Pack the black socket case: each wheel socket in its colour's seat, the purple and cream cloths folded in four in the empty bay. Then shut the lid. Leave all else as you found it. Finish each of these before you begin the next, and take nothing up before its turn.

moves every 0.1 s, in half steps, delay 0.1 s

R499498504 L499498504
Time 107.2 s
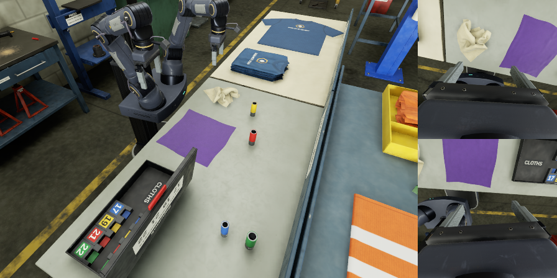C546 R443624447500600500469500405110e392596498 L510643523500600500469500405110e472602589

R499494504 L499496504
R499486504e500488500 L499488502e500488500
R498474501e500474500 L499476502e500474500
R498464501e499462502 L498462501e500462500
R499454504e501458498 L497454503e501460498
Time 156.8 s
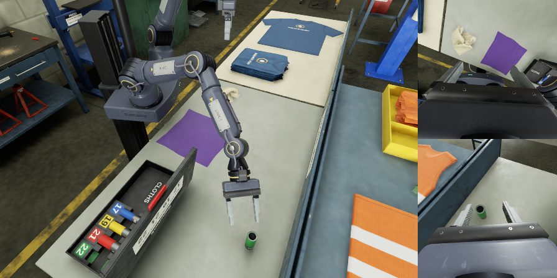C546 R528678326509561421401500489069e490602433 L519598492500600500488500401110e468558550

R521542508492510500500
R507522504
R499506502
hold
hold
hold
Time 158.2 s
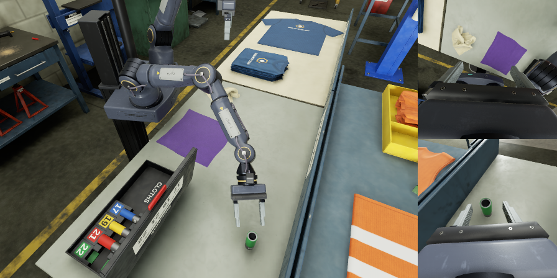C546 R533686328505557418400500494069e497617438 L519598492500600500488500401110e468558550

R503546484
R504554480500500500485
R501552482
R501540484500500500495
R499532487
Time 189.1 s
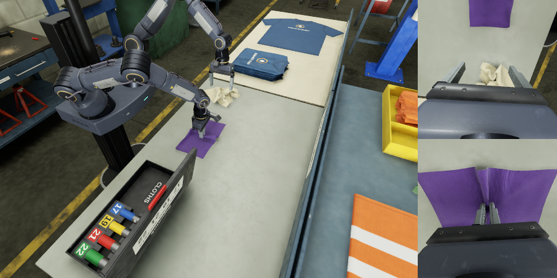C546 R490713456500600500460500408008e436601432 L515676509499599487411505545101e464572554

hold
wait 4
R496500499500500500540
R496500499500500500540
R496500499500500500540
R496500501500500500540
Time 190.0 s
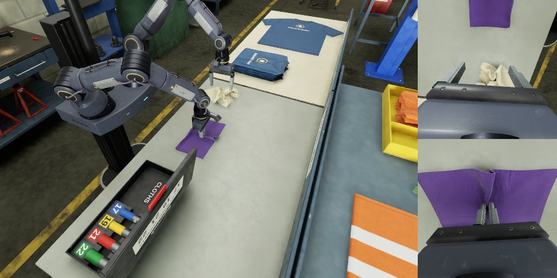C546 R490713456500600500460500408013e436601432 L515676509499599487411505545101e464572554

R496500501500500500540
R496500499500500500535
hold
hold
hold
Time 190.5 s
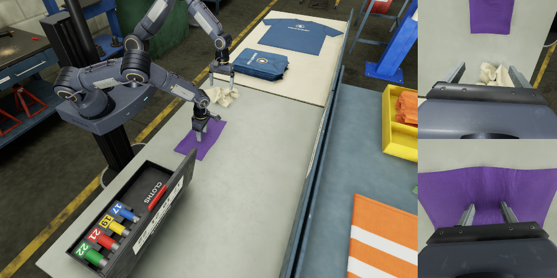C546 R490713456500600500460500408066e436601432 L515676509499599487411505545101e464572555

hold
R498498501500504500497
R499494502500510500500
R499490504500516500496e501502498
R501488504500522500500e498498499
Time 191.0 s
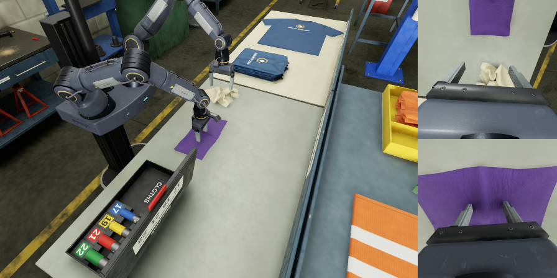C546 R490712456500600500456500410070e436601433 L515676509499599487411505545101e464572555

R499496502500520500500e501500504
R499510502
R498516501500502500487
hold
R497504497500500500490
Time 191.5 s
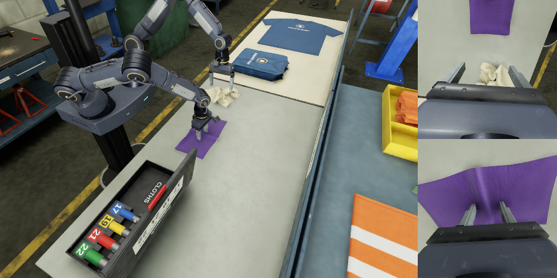C546 R490713457500600500447500415053e437602433 L515676509499599487411505545101e464572555

R497504497500500500490
R497504497500500500490
R498504499500500500490
R498504499500500500490
R497504497500500500490
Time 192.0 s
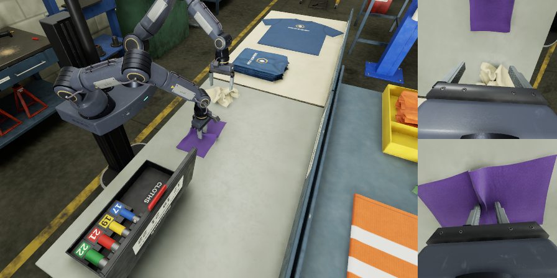C546 R490713457500600500446500416026e437602433 L515676509499599487411505545101e464572554

R495504496500500500490
R496504499500500500490
R498504499500500500493
R498502499500500500493
R496502499
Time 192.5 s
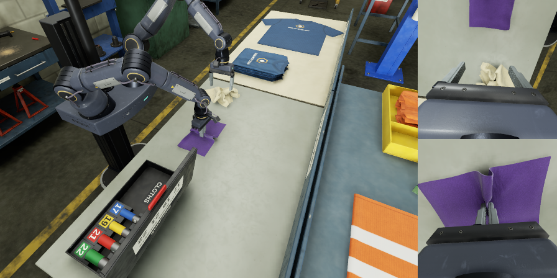C546 R490713457500600500446500416005e437602433 L515676509499599487411505545101e464572554

R496500499500500500495
hold
hold
hold
hold
R496480499
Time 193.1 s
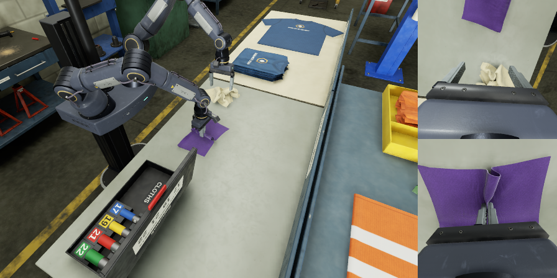C546 R490713457500600500446500416003e437602433 L515676509499599487411505545101e464572555

R496454499
R498422499
R498402499
R498386499
R499390496
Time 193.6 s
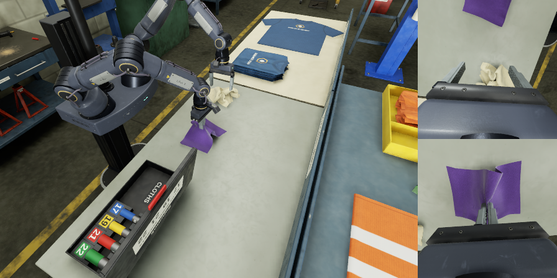C546 R490696457500600500446500416003e432592432 L515676509499599487411505545101e463572555

R501424473
R507466448
R510516428
R513554418500498500500
R511572412e516556453
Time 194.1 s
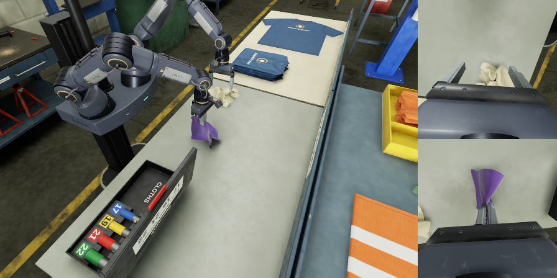C546 R492686446500600500446500416003e427586427 L515676509499599487411505545101e464572554

R506570406
R496558405499498498500
R484544406
R460500424499496498500
R439452453
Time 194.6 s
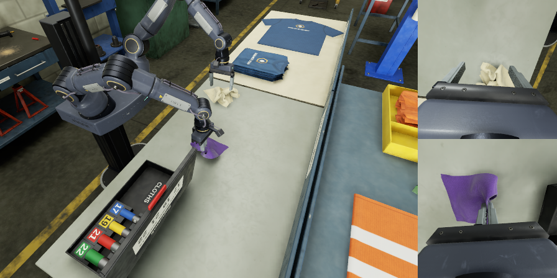C546 R492701421500600500448500415003e428597415 L515676509499599487411505545101e463572555

R430420484500496500500
R429410507500496500500
R432406520499494502500 L498498499
R433406522
R433414516501494502500e428442498
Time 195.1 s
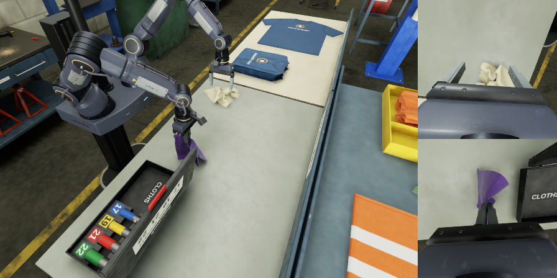C546 R474680420501600499452500412003e411578411 L515676509499599487411505545101e463572555

R436426506501494502500
R454462487501496502500
R475496472
R490510476
R496504491500498500500
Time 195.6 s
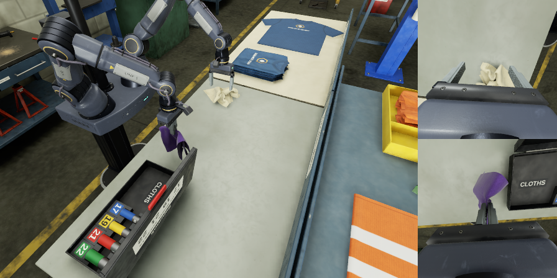C546 R463669417500600500454500411003e397568409 L515676509499599487411505545101e464572554

hold
R498498501
hold
hold
hold
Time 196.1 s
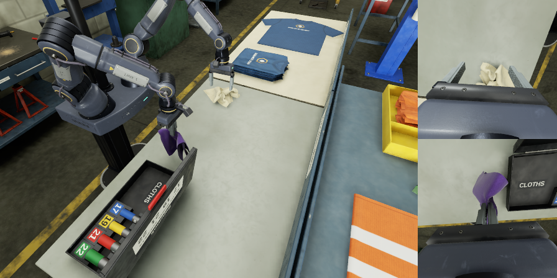C546 R463669417500600500455500411003e397568409 L515676509499599487411505545101e464572554

hold
hold
hold
hold
hold
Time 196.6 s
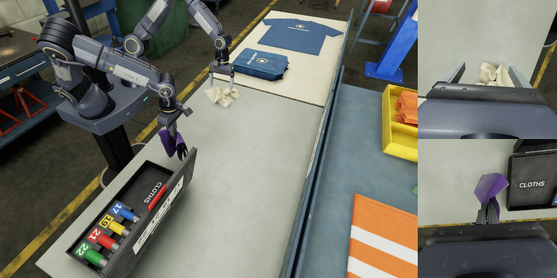C546 R463669417500600500455500411003e397568409 L515676509499599487411505545101e464572554

hold
hold
hold
hold
hold
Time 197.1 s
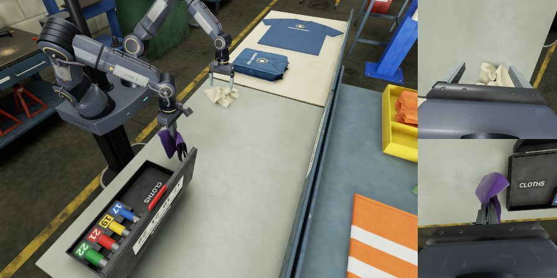C546 R463669417500600500455500411003e397568409 L515676509499599487411505545101e464572554

hold
hold
hold
hold
hold
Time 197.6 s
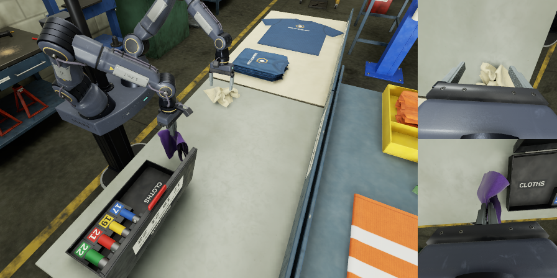C546 R463669417500600500455500411003e397568409 L515676509499599487411505545101e464572554

hold
hold
hold
hold
hold
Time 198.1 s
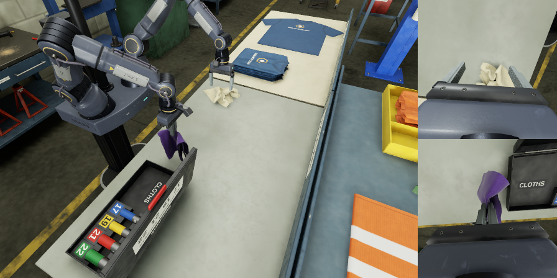C546 R463669417500600500455500411003e397568409 L515676509499599487411505545101e464572554

hold
hold
hold
hold
hold
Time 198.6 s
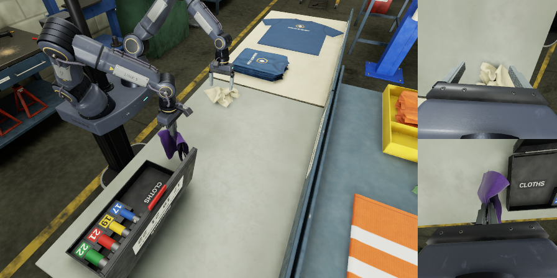C546 R463669417500600500455500411003e397568409 L515676509499599487411505545101e464572554

hold
hold
hold
hold
hold
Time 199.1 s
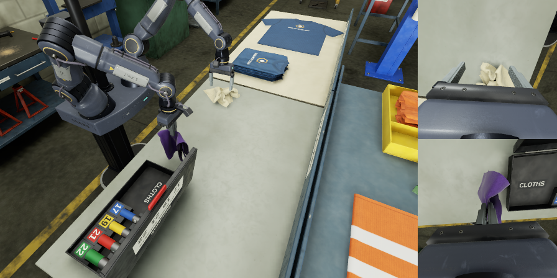C546 R463669417500600500455500411003e397568409 L515676509499599487411505545101e464572554

hold
R490504485502500499500 L493502508500494500500
R482510468505500497500 L489506518502486501500
R471518448507500496500 L486508525501474502500
R465522434510500495500 L486508527499466502500
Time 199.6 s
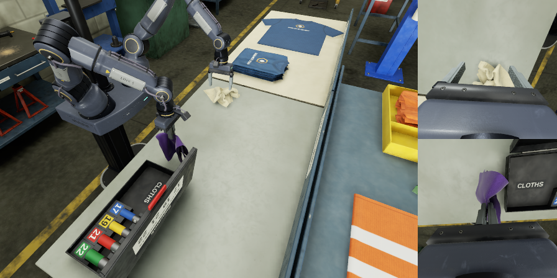C546 R461671413501600503455503411003e395569407 L513677511499599488408504539101e463571555

R460526424512500493500 L483510530501462502500
R460526424512500493500 L484510527501462502500
R462530431512500493500 L487508523501462502500
R464534436514500494500 L489508524501460502500
R469538443515500492500 L489506522502460501500
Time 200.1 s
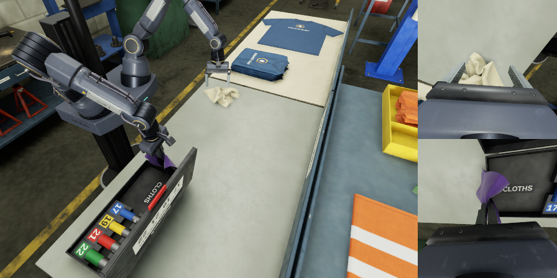C546 R451679393507599514455515412003e386572397 L510680519501599488400502505101e460569556

R473542449515500490500 L488506519501462502500
R474544453515500490500 L488506519501462502500
R475544455517500492500 L490506520501462502500
R477542456517500492500e474558453 L490506520501462502500
R479540458515500492500 L490506520501460502500
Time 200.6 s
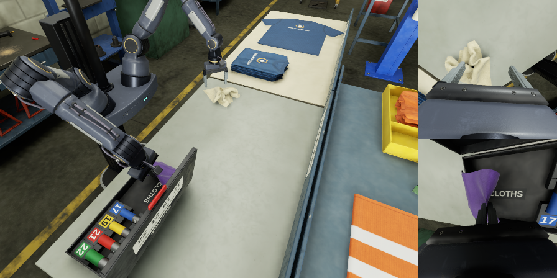C546 R444690380514595528457532415003e379583385 L508681524503599490405500469101e458567555

R478540460512500493500 L489506518501460502500
R478536462510500495500 L491506518501460502500
R481532465508500494500 L491506518501462502500
R480532467507500496500 L490506520501462502500
R482532470507500496500 L491506518501462502500
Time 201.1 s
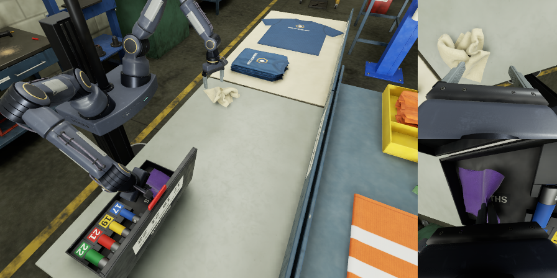C546 R439701369519590538459543419003e373597376 L505684528504600493422498437101e456565553

R482530470507500496500 L490506520501462502500
R486526471505500497500 L490506520501462502500
R488522478504500499519 L490504520501462502500
R491514487502500499500 L491506518501462502500
R495502494 L490506520502462501500
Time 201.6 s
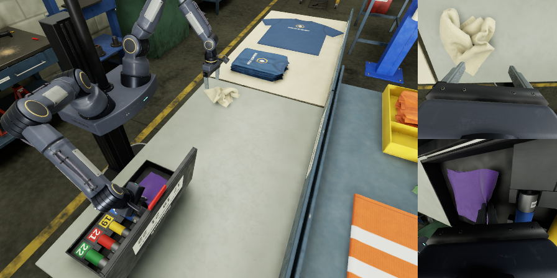C546 R435708362521588543460548422003e372607371 L503685533503600496449498414101e456565551

R493484490 L488508519501460502500
R489466480498500501513 L490506520499460502500
R485442473491500504500 L489506522499462502500
R486420475483500508518 L489506522501462502500
R489404495475500514500 L488508521501462502500
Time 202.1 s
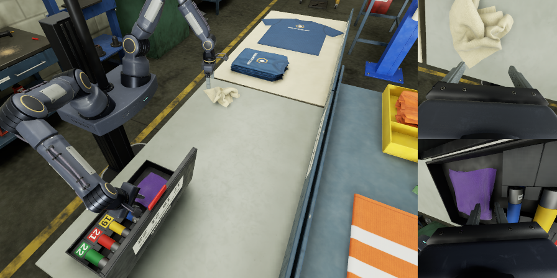C546 R432700357520590539460544420037e370603372 L501687538503600497483498401101e455564550

R495398517470500516526 L486510525501460502500
R503410547468500516500 L486510527501460502500
R507422569468500516528 L486508527501460502500
R509436577473500515500e508424567 L485510529501464502500
R509442576475500514515e506440558 L483512530501466502500
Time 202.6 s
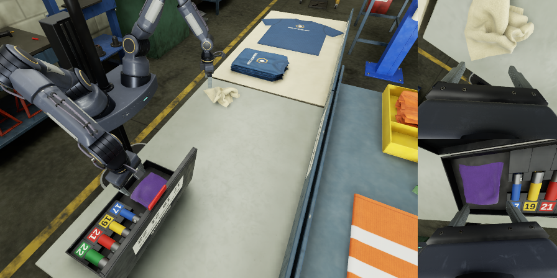C546 R433677367507599514456515412090e371577388 L498690544501600499520499402101e456564548

R508454560480500511500 L484510527501472502500
R505468541486500506500 L488506521500480500500
R501484519
R500494508498500501500 L497500503
hold
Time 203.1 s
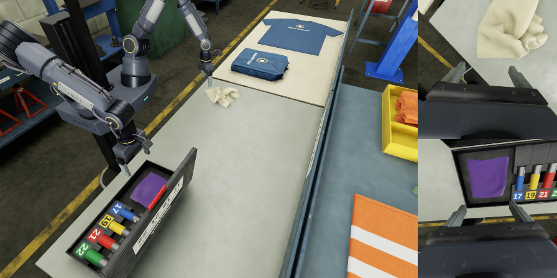C546 R434668378500600500455500411100e372566399 L495692549500600500537500407101e457565549

hold
hold
L498498501
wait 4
L499500502
hold
hold
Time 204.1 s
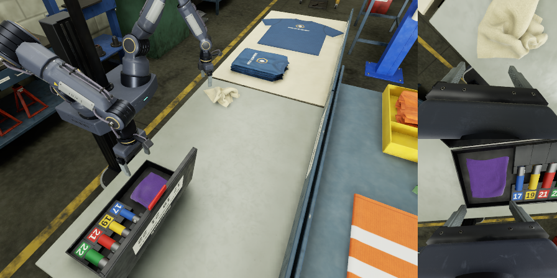C546 R435668378500600500455500411100e372566399 L495692550500600500537500407101e457565549

hold
L499516502500498500485
L501536504500498500460
L503554505500496500500
L502566507500496500460
L502568507500496500460
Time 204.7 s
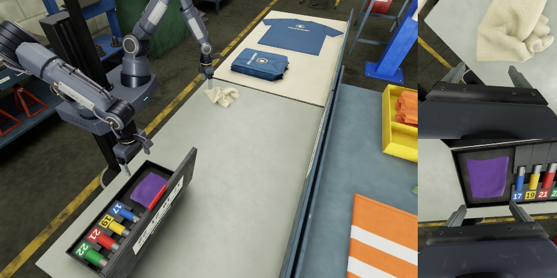C546 R435668378500600500455500411100e372566399 L495699550500600500539500408096e462569548

L501560504500496500460
L499544502
L499530502500500500471
L499514504
L497504503501500498490
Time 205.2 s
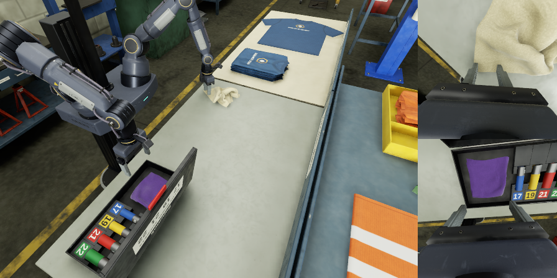C546 R435668378500600500455500411100e372566399 L496713551499600500541500409036e472580548

L498504501500500500490
L498504499500500500490
L498504499500500500490
L496504501500500500492
L498504501500500500494
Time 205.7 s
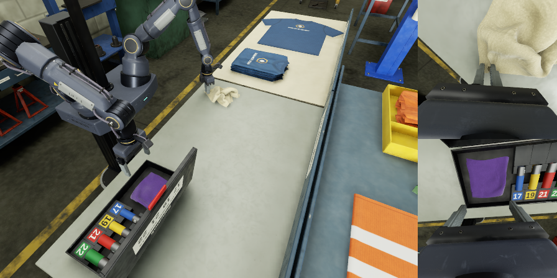C546 R435668378500600500455500411100e372566399 L496713551500600500541500409013e472580548

hold
L498502499500500500495
hold
L498500499
hold
hold
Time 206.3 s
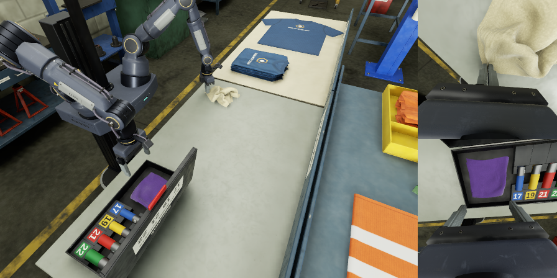C546 R435668378500600500455500411100e372566399 L496713551500600500541500409003e472580548

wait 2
R510492515502496494496 L497480497499498502500
R524486532503490488489 L497458495499498504500
R535480544503486482500 L499432489496496505500
R543478552503482476482 L499414481496494507500
R548474558504478470500 L499402466495492509500
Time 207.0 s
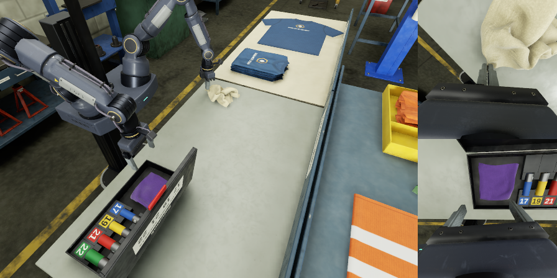C546 R441665385510600502462505408096e371565400 L496703549498600499543500410003e467574548

R548474558504476470486 L499404454495492509500
R546474557504476470500 L500408442495494509500
R543472558504478470493 L501414438495494509500
R540468562505478468500 L500414434495492509500
R537468561504478470493 L500416434495492509500
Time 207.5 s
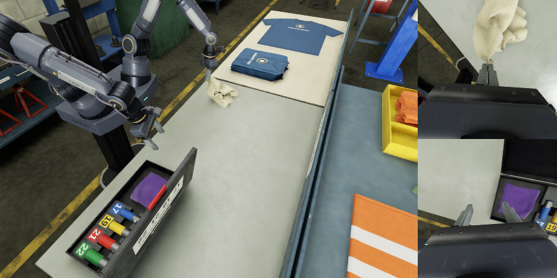C546 R453658400535593510485516402067e367563402 L497678535490599494549500413003e452561545

R537466561504476470500 L502418430495492509500
R538464563504476470493 L501418425493492508500
R532464561506478471500 L501422425493492508500
R531462565507478469497 L500422421493492510500
R528462562505478468500 L501428419493490510500
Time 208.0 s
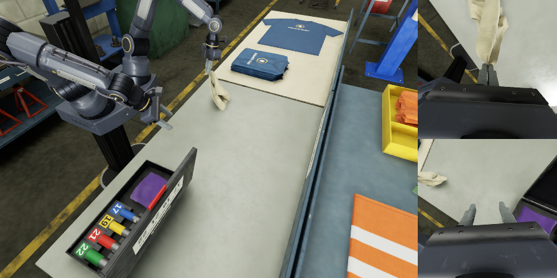C546 R463649416555580524511521403050e363563401 L497657516483598488555500417003e445557543

R526458562505478468500e489526468 L501432417493490508500
R524458561504478470500e490534462 L500434413493492508500
R520458560504478470500e495538459 L501436411493492510500
R518458561505476468500e498540458 L502436413493490510500
R516456561505478468500e501546454 L501434419491490508500
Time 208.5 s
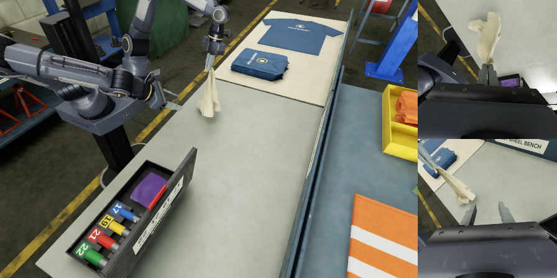C546 R470639432569561539536518408050e360570394 L498639493475595481562501421003e445557537

R512454560505478468500e505552454 L500428435492492506500
R508452559505478468500 L499424454494494507500
R504452557504478470500 L499436475494494505500
R504450559504478470500 L499452487497496503500
R508450567504478472500 L499474498
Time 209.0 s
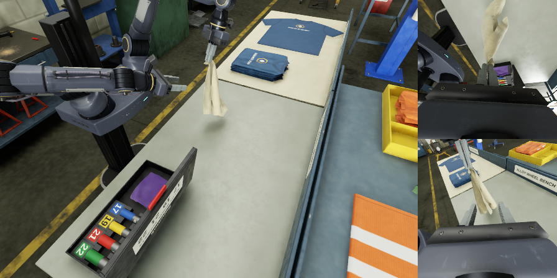C546 R473627447573539556557508419050e361582383 L498621480472592475567500425003e446558532

R516456573503482474500
R537480575503488482500
R555506570
R551516554
R535512537
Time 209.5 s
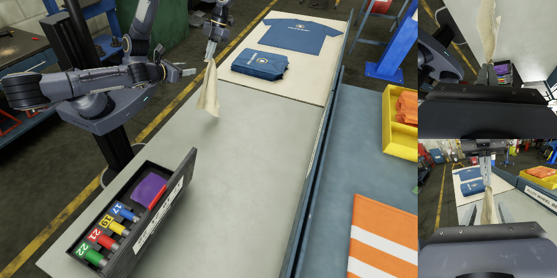C546 R482621465572526565567500426050e377590380 L498620479471592474567500425003e446558531

R516506517
hold
L498498501
hold
hold
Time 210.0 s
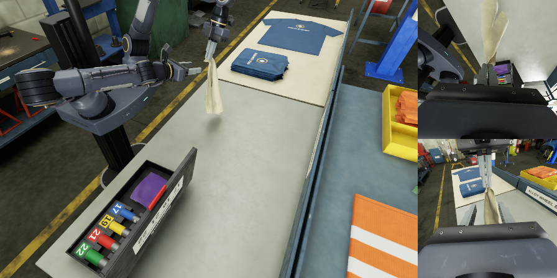C546 R486623468572527564567500425050e384589383 L498620479471592474567500425003e446558532

hold
hold
hold
hold
hold
